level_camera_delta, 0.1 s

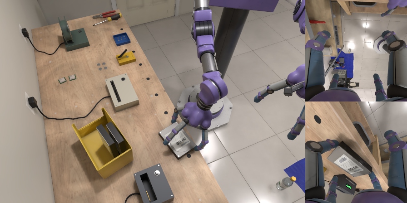R 140 880 449, -30 93 -21, 56 -1 -83, 141, tips 0 -81 179, 116 0 177, 0 79 179, -116 0 177. L 463 610 408, 2 100 0, -94 2 35, 195, tips 0 110 179, 110 0 179, 0 -110 179, -110 0 179. Camera 1787, -1 81 58, 100 1 0

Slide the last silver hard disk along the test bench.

R499500504501504499485t500508500i500500500m501487500r500500500
